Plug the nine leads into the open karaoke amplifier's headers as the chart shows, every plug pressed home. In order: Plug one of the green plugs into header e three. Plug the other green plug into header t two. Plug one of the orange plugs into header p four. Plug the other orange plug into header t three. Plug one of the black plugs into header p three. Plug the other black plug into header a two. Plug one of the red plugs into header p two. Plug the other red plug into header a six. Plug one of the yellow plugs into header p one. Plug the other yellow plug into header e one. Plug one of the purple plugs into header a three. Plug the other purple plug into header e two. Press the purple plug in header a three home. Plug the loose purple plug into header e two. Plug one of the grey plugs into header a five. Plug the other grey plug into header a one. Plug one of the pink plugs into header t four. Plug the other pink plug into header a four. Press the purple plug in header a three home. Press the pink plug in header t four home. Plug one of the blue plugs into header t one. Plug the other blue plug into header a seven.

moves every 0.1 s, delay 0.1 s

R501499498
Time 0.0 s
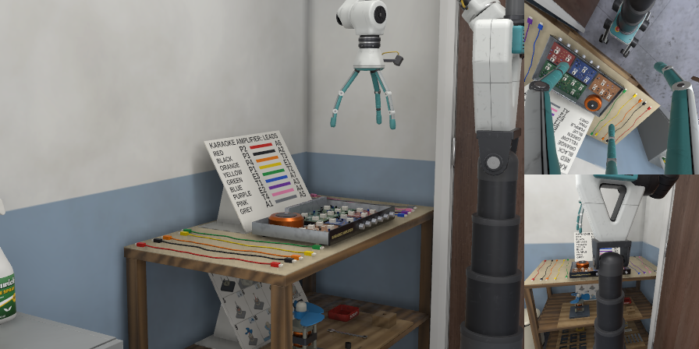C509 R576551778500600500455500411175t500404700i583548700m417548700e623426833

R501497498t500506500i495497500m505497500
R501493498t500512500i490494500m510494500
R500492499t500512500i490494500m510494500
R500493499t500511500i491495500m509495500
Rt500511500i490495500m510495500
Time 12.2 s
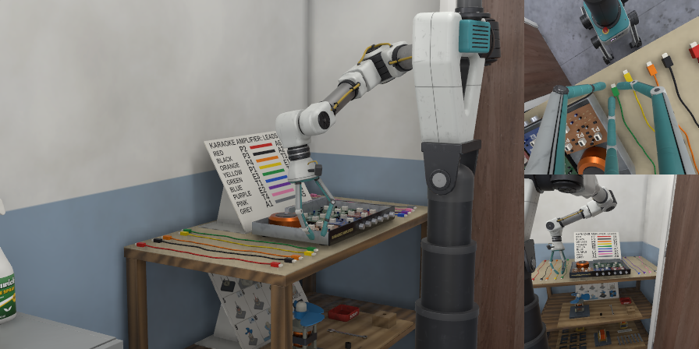C509 R538622749519598493402520506025t500481699i515509700m483510699e589510804

R498498496504523503500t500502499i497498499m503499500
R497498496504523502500t500498501i503502501m499501502
R498499496503523502500
R498500496503524502500t500499501
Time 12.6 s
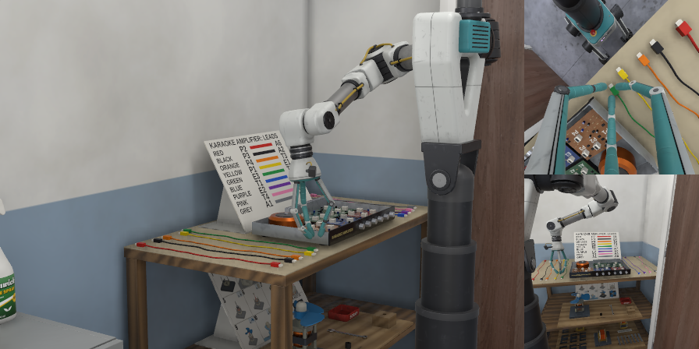C509 R537621748514599493407516533021t500482699i514508699m485509699e590510805

R500502496503523502500
R500503497503521502500
R500503497502518502500
R500502498501514502500
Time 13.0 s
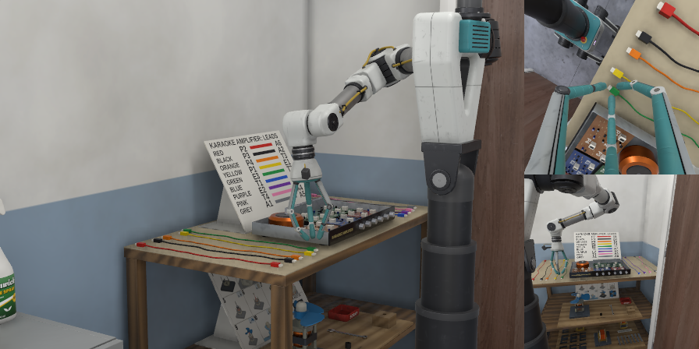C509 R536622747511599493418513556023t500482700i515509699m485509700e592513806

R501501499501509502500
hold
R500500499500502500500
hold
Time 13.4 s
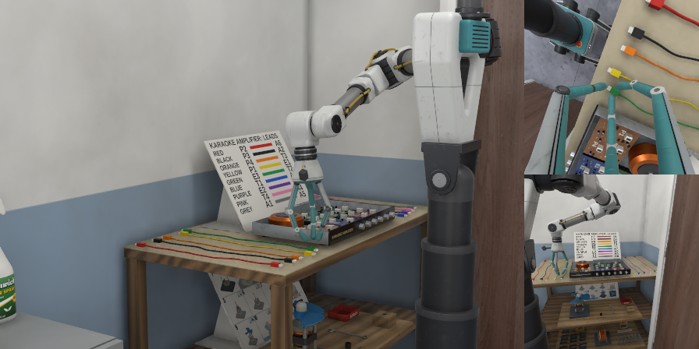C509 R536623747508599493424511564023t500482700i515509699m485509700e594514806

hold
R500499498
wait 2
R500503502500499500500
R500507506
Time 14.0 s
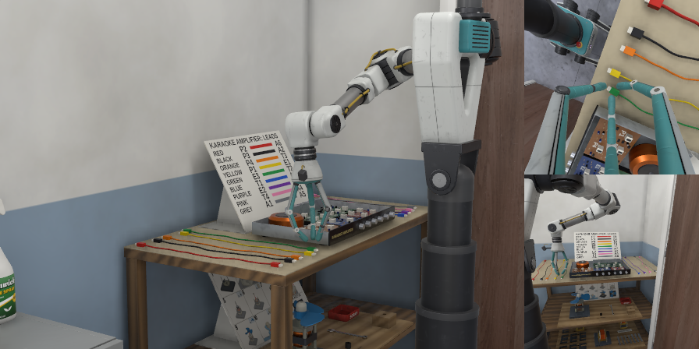C509 R536623747509599493424511564023t500482700i515509699m485509700e594514806

R500511509501498500500e504501502
R499512510e501502500
R499512507501498500500
R499512503
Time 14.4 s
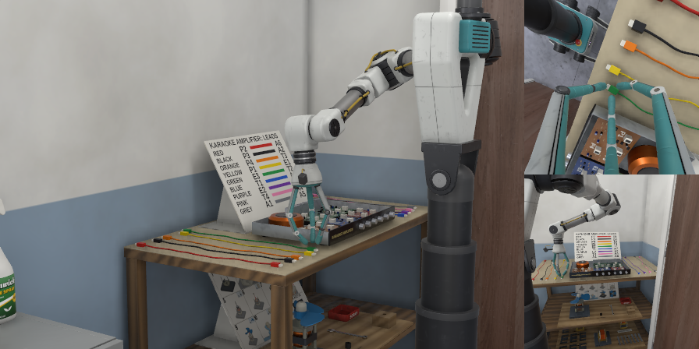C509 R536626750509599493423511563023t500482700i515509699m485509700e594515806

R500511500
R500508499
hold
hold
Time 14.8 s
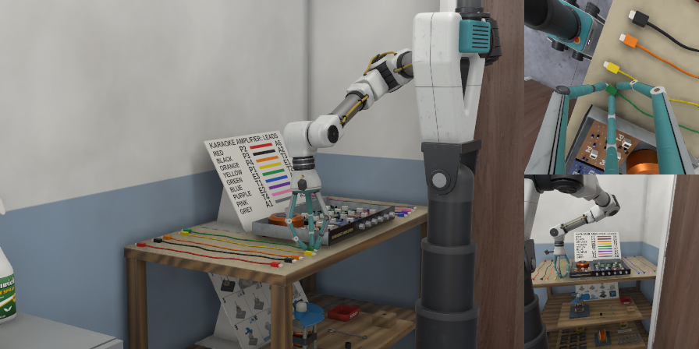C509 R535630751509599493422511562023t500482700i515509699m485509700e594517806

hold
Rt500506500i496498500m505497500
hold
Rt500506499i496498500m506497499
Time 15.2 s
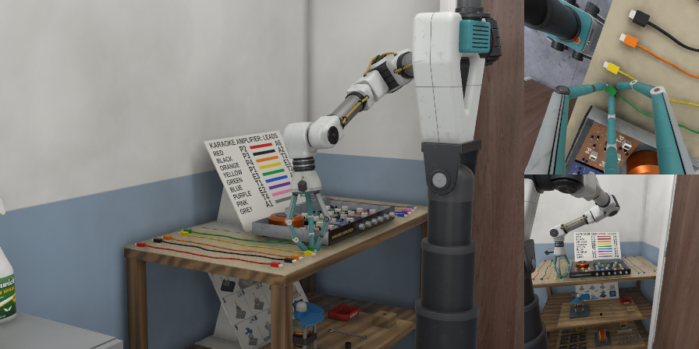C509 R536630751509599493422511562022t500482700i515508699m486508700e594517805

R500500499t500500499i496497500m500500499
Rt500506498i495497498m507496497
Rt500512496i488493495m515492494
Rt500516495i484492493m520489493
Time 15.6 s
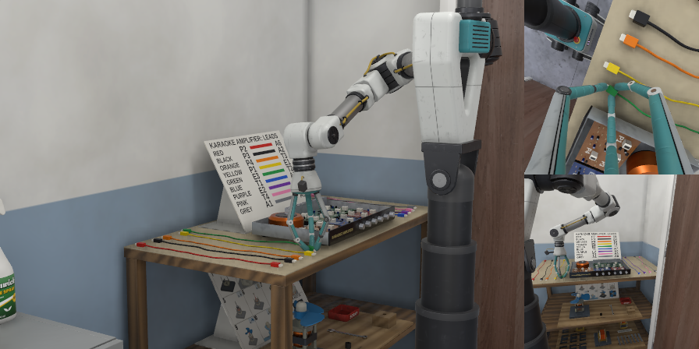C509 R536631751509599493422511562016t500484700i512506700m488507700e594517805

Rt500517494i482491492m521489491
R499498499i481491492m521489491
R499495499
R500490499i481491492m521489491
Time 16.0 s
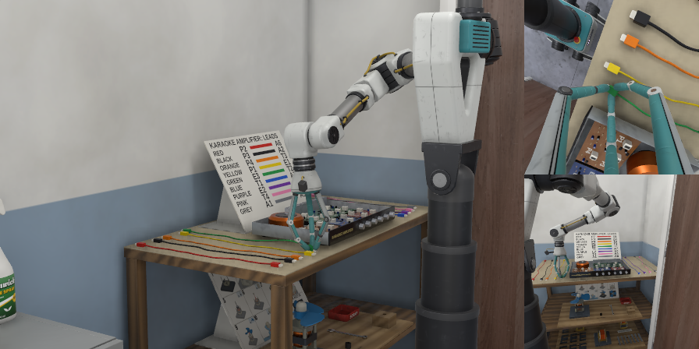C509 R536630751509599493422511562009t500492697i511504699m489505699e594517806

R500481499
R501480498
R500485498
R501492498500500500500
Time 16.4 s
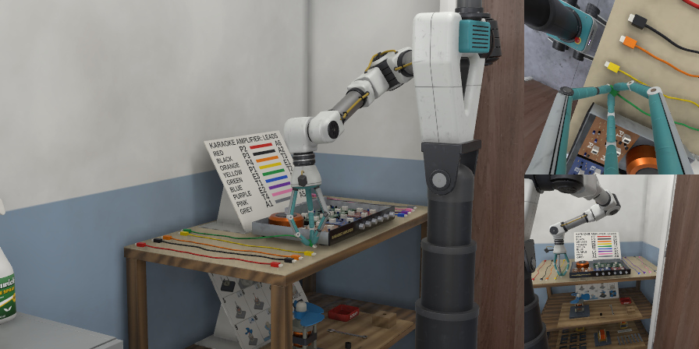C509 R535626751509599493423511562008t500492697i511504699m489505699e594515806

R500497499
hold
hold
hold
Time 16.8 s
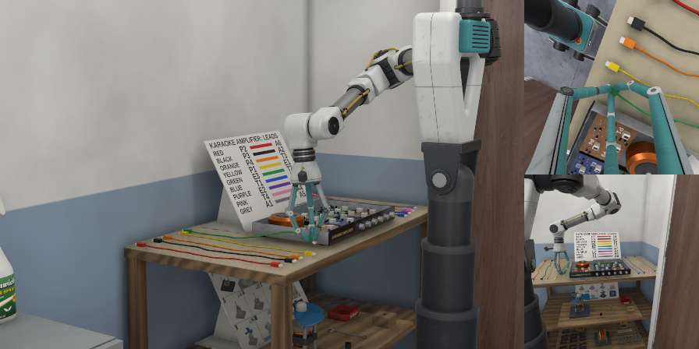C509 R535624751509599493423511562008t500492697i511504699m489505699e595514807

R501488498t500510497i482492493m520491492
R504476496500498500500t500508497i483493493m519491492e507485506
R510462492499495501500t500508498i484494494m518492493e512477509
R519454487499491501500t500507498i485494494m517492493e515473510
R528448482498487502500e521473511
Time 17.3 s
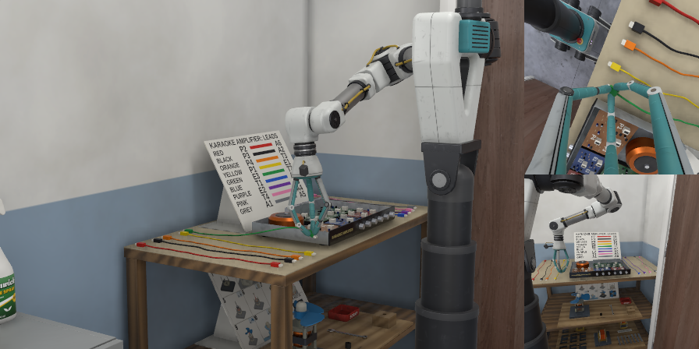C509 R536619750508599493421511561008t500492697i511504699m489505699e596511808

R534445479498483502500t500506498m516493494e523471511
R538445481497479503500e530471512
R539449490497475503500i486495495e536471513
R532464511495472505500
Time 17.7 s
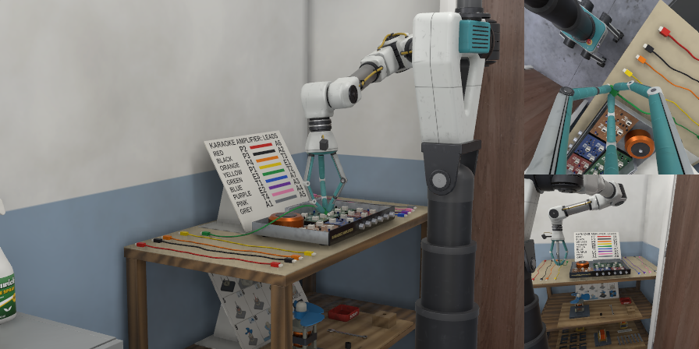C509 R546602744507599492412510546008t500492697i511504699m489505699e603501811

R525481533494470507500
R517497551493470509500
R513505560492470512500
R511509564492471513500
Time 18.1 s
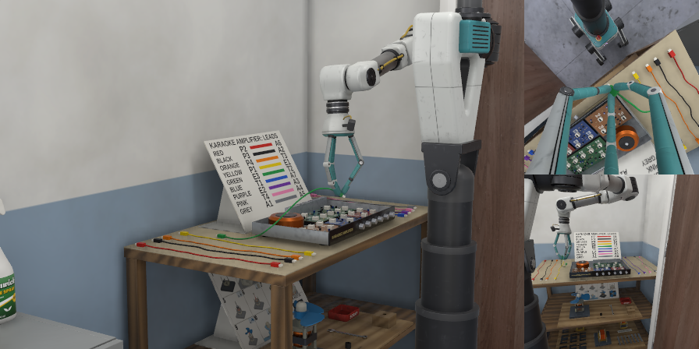C509 R555593751502599488401504515008t500492697i511504699m489505699e622497815

R510510564492471515500
R509510564493471516500e567502494
R509510564494471518500
R509510564495472519500
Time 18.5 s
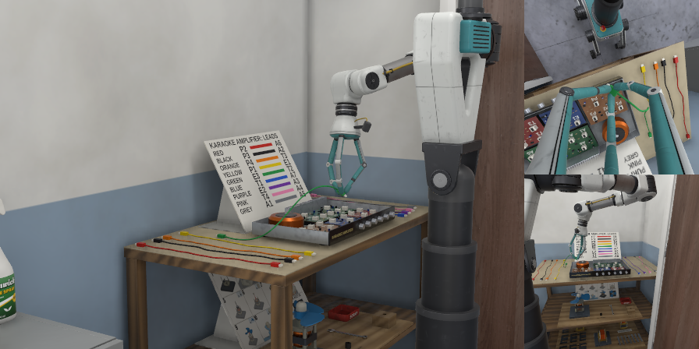C509 R558596772492597477402488484008t500492697i511504699m489505699e647499815

R510510564495473519500
R510510565496473520500
R509510566497474521500
R509510566498475522500
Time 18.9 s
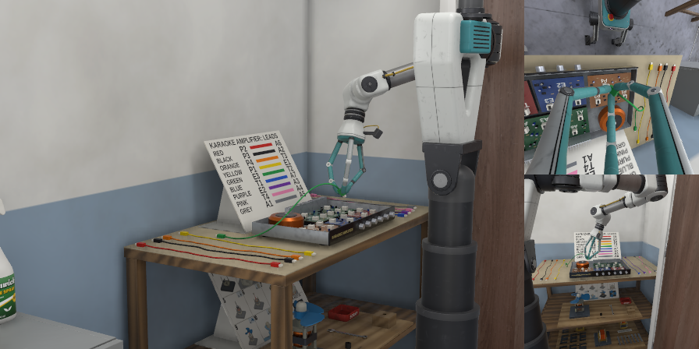C509 R560600792481592467416467457008t500492697i511504699m489505699e660500812

R509511566499476521500i486496495m516494494
R510513567499480520500e486506504
R509516564499483517500e477506506
R507524549500489512500
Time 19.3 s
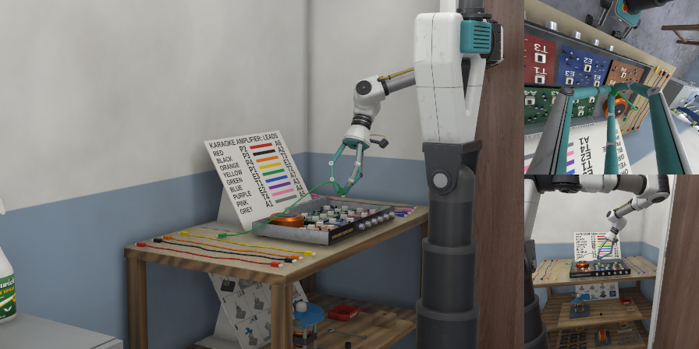C509 R563603813470585457440448439008t500492697i511505699m489505699e661501811

R504530531500493507500
R502531514
R501526504
R501516500
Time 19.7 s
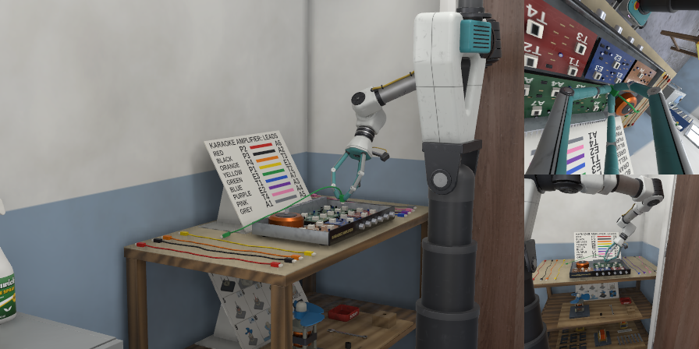C509 R565612827465581453453442434008t500492697i511505699m489505699e653505813

R500507498
hold
hold
hold
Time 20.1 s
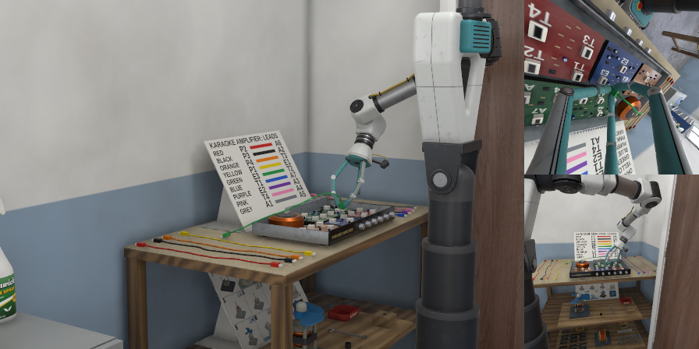C509 R565617827465581453453442434008t500492697i511505699m489505699e651507814

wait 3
R501498498500500501500
R501497498
hold
Rm516495494
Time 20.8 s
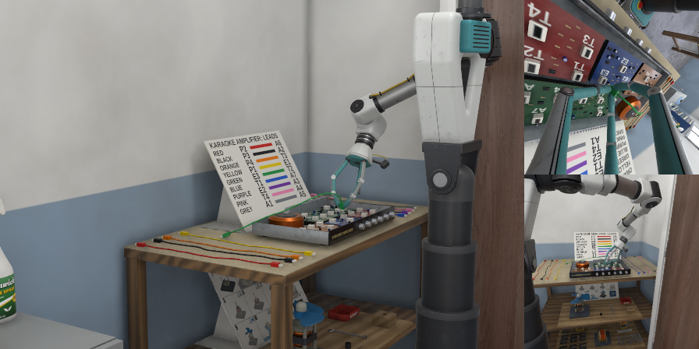C509 R565617827465581453453441434008t500492697i511505699m489505699e652506813

hold
hold
R500501498503499497500
R500505498505498495500
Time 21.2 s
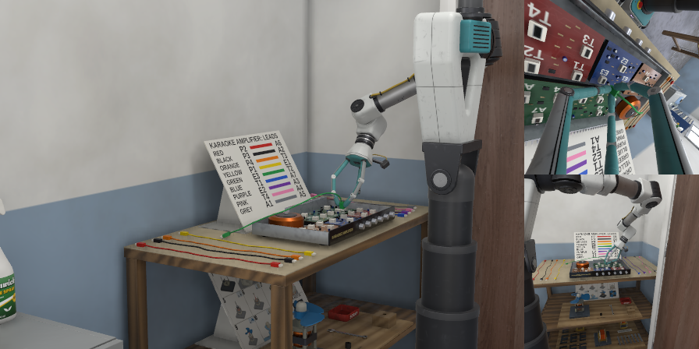C509 R565616827465581453453441434009t500493697i511505699m490506699e652506813

R500506497505497495500
R501507498
R501505498
R501504499501500499500
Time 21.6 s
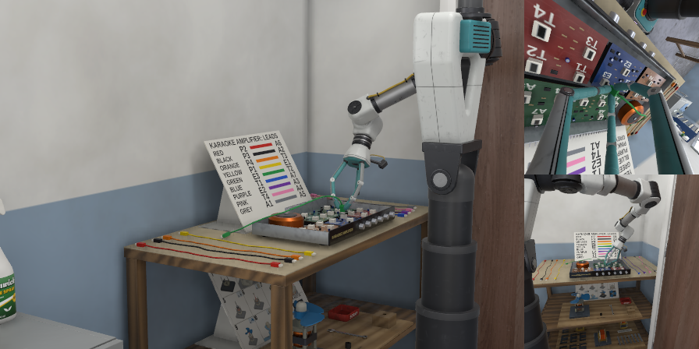C509 R565619827470585456453447430009t500493697i511505699m490506699e650506814

R501500499506500496500
R501498499511500493500
R501496499515500490500e504488500
R502496499517500489500e500488501
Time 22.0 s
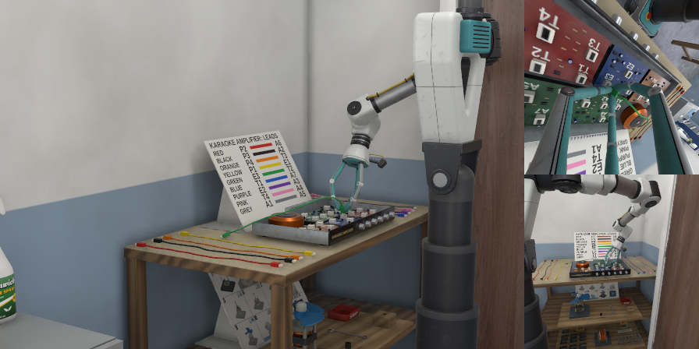C509 R565620828474589462450454426008t500495697i511506699m490507699e651506814

R501497499518500489500t500501500i485496495
R500498498517500490500t500501500i486494495m514491494
R500499498513501493500
R500500498
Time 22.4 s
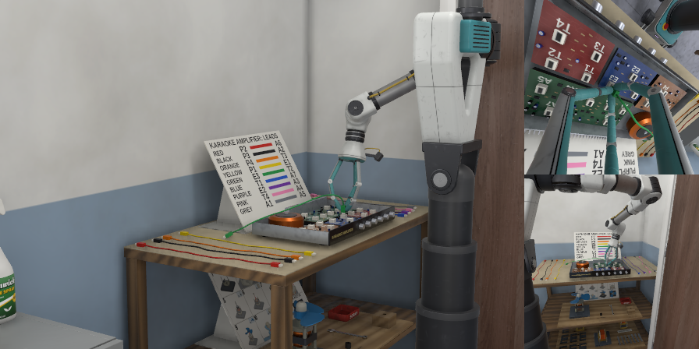C509 R566619829485597479446475420005t500497696i511504699m489505699e651502814

R500501499503500498500t500502499i487496495m515495495
R501501499
hold
Ri487496496
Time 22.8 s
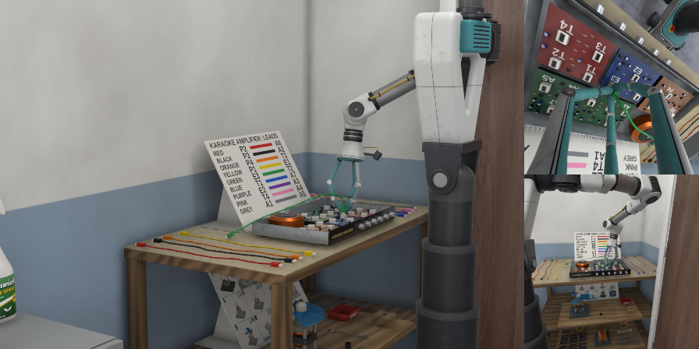C509 R566620829488598483445479419005t500497696i511504698m490504699e650502814

hold
Rm515496495
R502501499500501500500t500507497i479492492m522492491
R502503499501502501500t500512495i474489489m527488488
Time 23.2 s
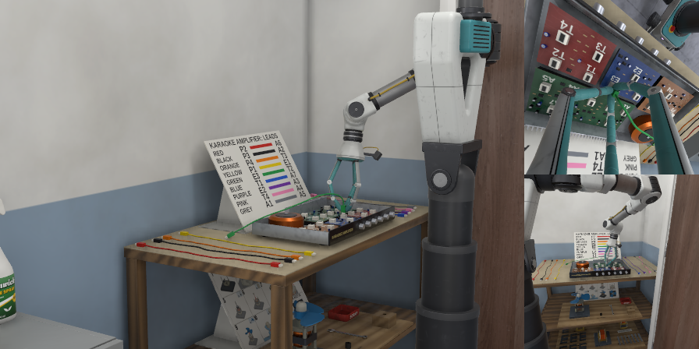C509 R566620829488598483445479419005t500497696i512504698m490504699e650502814

R502504499i473489488m528488487
R502505499501502501500i473489488
R501506498t500509496m528487487
R501506498
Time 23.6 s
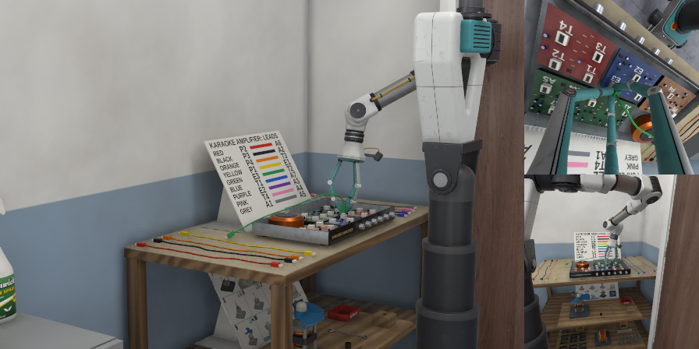C509 R566620829486598485444479420003t500499695i511503698m490505699e651502814

R501506498
R502506497i472491488
R503506497
R504506498
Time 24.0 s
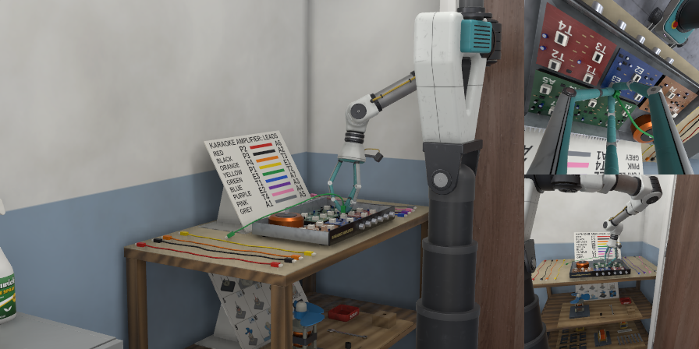C509 R566621829486598485444479420002t500500694i511502698m491505698e651502814

R503506499
R503506500i472492489m529488487
R502506499
R502506498
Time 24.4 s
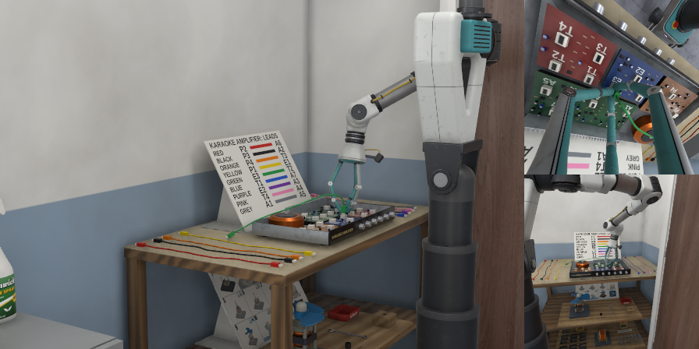C509 R566621830485598485444479420002t500500694i511503698m490505698e651502814

R501507497
R501507496i471493489
R500508496
R500508496
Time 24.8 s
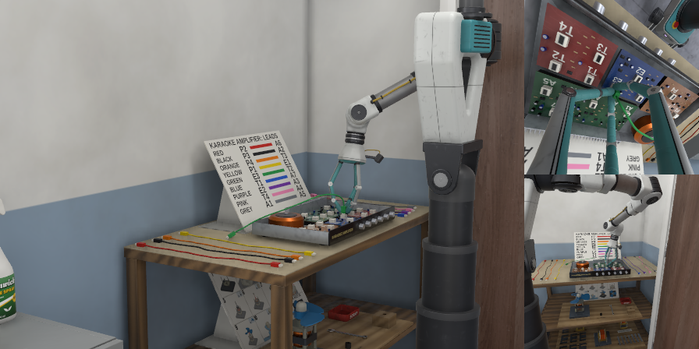C509 R566621830485598485444479420002t500500694i511503698m490505698e651502814

Rt500507498i470494488m529489487
hold
R501505497
hold
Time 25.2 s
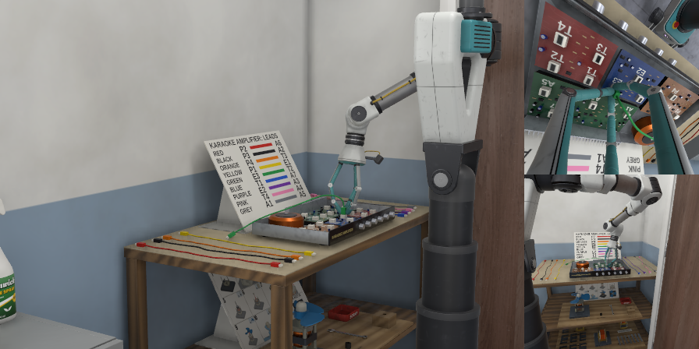C509 R566622829486598485444479420002t500500695i511503698m490505698e651503814

hold
R501503497t500503499i485497495m516494494
R501501497t500499500i500500501m501500500
R501500497i501500500m499500500
Rt500499500i501501500m499501500
Rt500498500i501502500m499501500
Rt500497500i502502500m499502500
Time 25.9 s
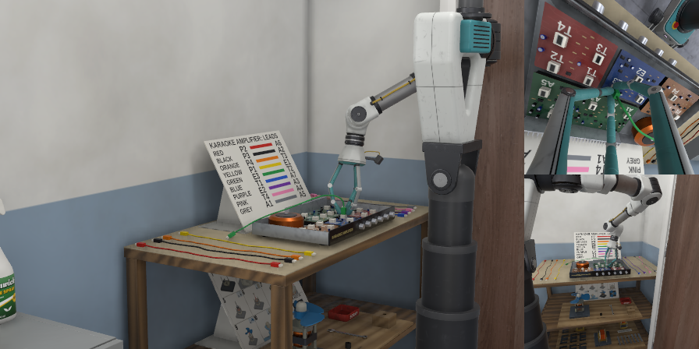C509 R566623829486598485443479420006t500498695i513503698m488505699e651503814

Rt500490502i504504500m497503500
Rt500489503i503504500m496504500
Rt500490503i501503501m498502500
R500497498t500495502i499501501
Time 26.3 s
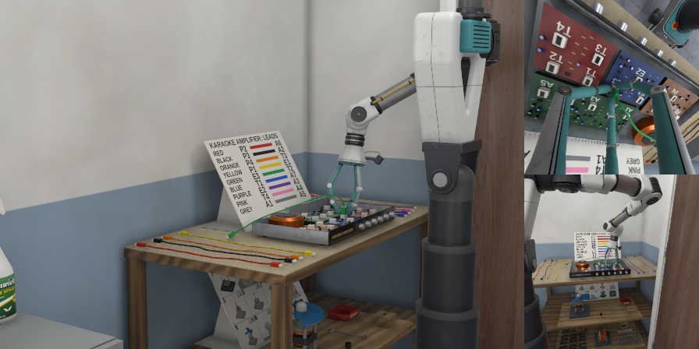C509 R567623829486598485443479420019t500488697i516507698m485508699e651503814

R500490498t500497502i499501501
R500481498
R500471498
R500464498
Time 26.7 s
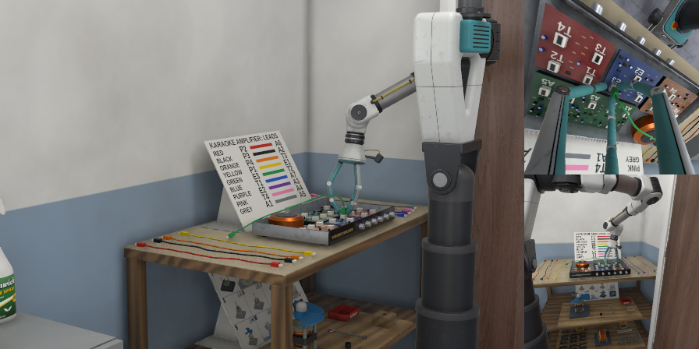C509 R566621829486598485443479420023t500483700i516509699m484509699e652502814

R500460499
R500461499
R500471499
hold
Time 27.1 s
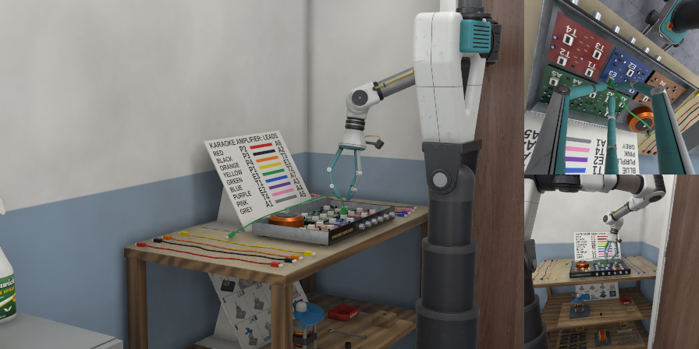C509 R566609829486598485444479420023t500483700i516509700m484509699e657500813

R500493498
hold
hold
hold
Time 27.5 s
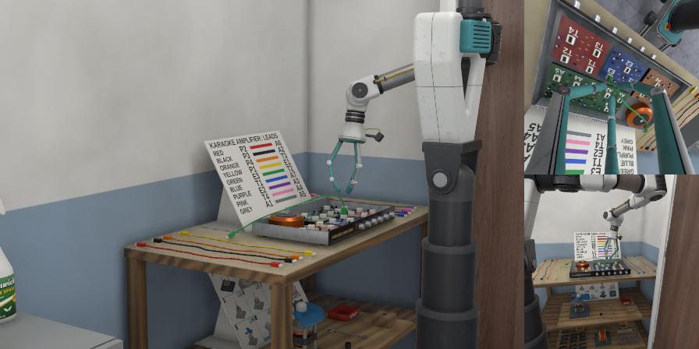C509 R566605829486598485443479420023t500483700i516509700m484509699e658499812

R500487498
R497477496500503499500e502493500
R485473487499513497500
R471478477498524495500
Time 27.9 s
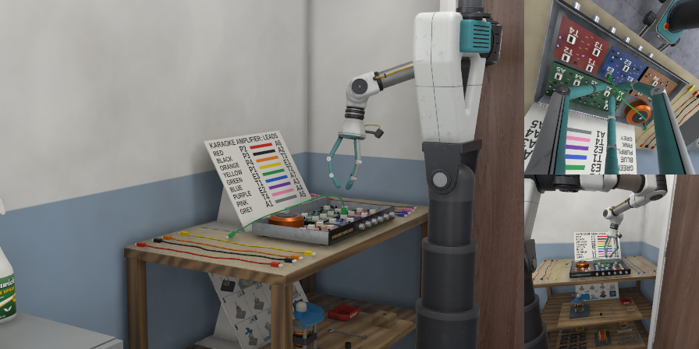C509 R566601829486598485442479421023t500483700i516509700m484509699e658498812

R460487470497536492500
R454493467497545490500
R454496466497550490500
R455498467497553490500
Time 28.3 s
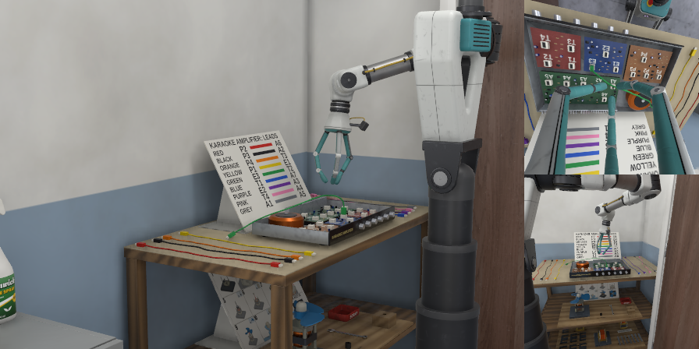C509 R554597820489598487415484451023t500483700i516509700m484509699e649496814

R457498468498553490500
R458499468498554491500
R458498469499554491500
R458499469499554491500
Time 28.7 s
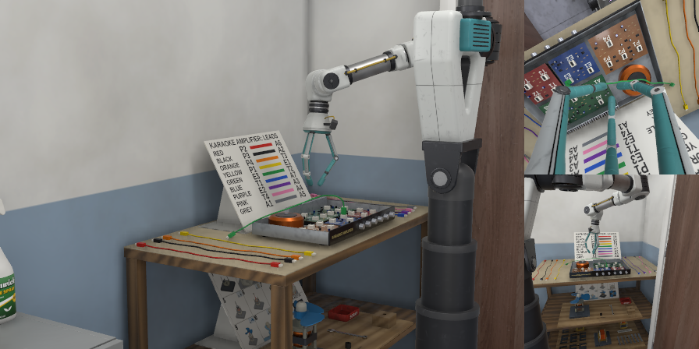C509 R539597811493599489400494508023t500483700i516509700m484509699e634496816

R459499469500554492500
R459499469501554492500
R459499469502554493500
R459500469502554493500
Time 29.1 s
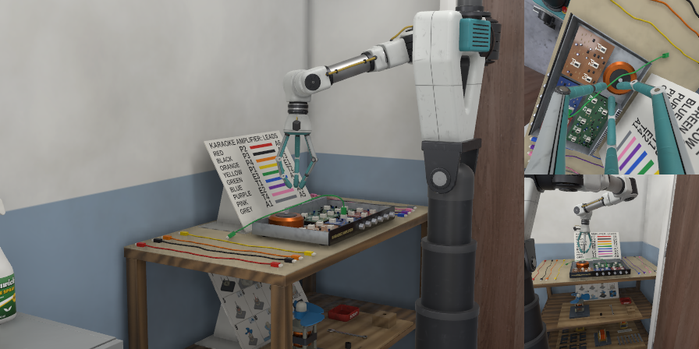C509 R526597802498600492422503563023t500483700i516509700m484509699e617497815

R459502470502554493500
R460503470503554494500
R460505470503554494500
R461507471504554495500
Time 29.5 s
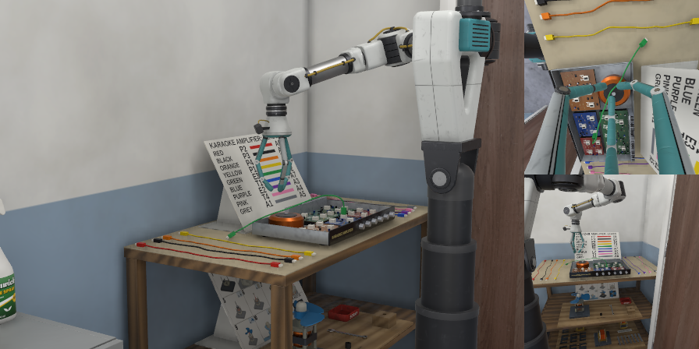C509 R513598793502600495472505596023t500483700i516509700m484509699e600498810

R462513472505554495500
R463518475506554495500
R463523480506554496500e442482464
R463525486507554496500
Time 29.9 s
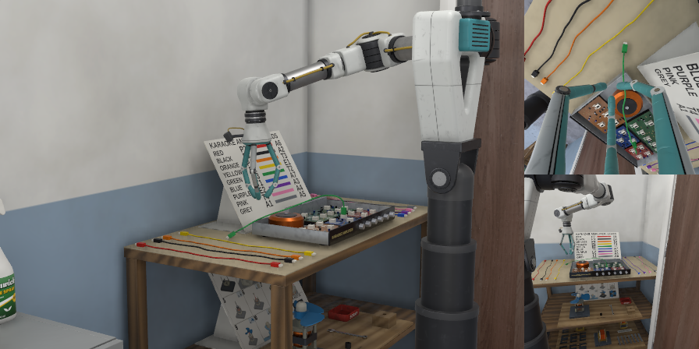C509 R500603785506600497532500595023t500483700i516509700m484509699e584502803

R460523495508554497500
R459523501508554497500
R459519509508549498500
R460514514507543498500e458525448
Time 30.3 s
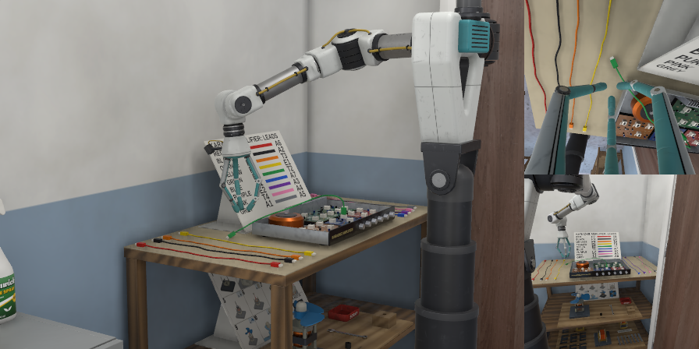C509 R487611783511599500580491559023t500483700i516509700m484509699e566500790

R465511517506535499500e458521443
R474515516505526500500e464525445
R484518513504516501500
R495521506503508501500
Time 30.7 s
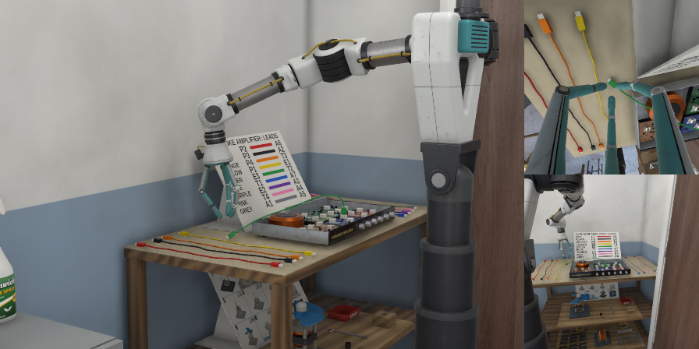C509 R477616789513599501596487524023t500483700i516509700m484509699e553508773

R502517502
R504511499501501500500
hold
R502500498
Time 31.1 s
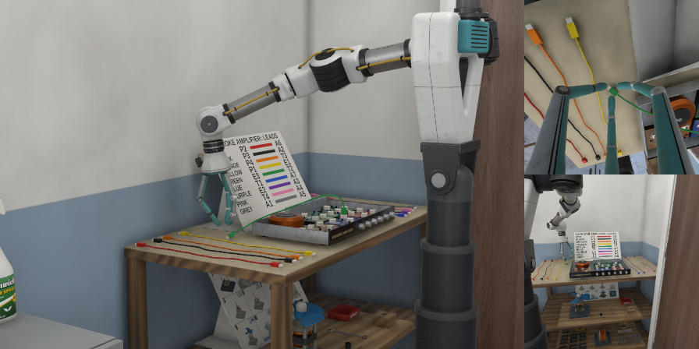C509 R476622791513599502597487519023t500483700i516509700m484509699e550514767

hold
hold
hold
hold
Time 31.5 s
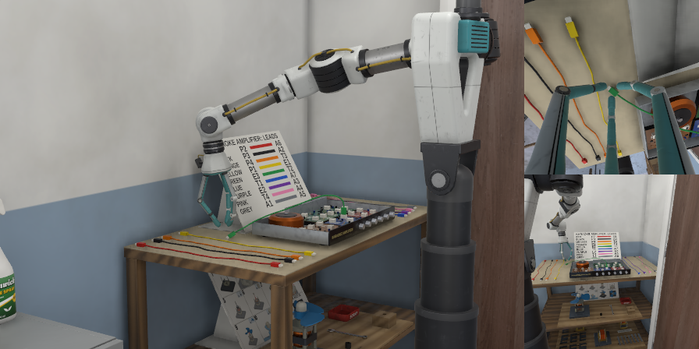C509 R476622791513599502597487519023t500483700i516509700m484509699e550515767

hold
hold
R502498498
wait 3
R507503496500498501500e502493506
R512507493500497501500e503483509
R517510492500496502500e500473509
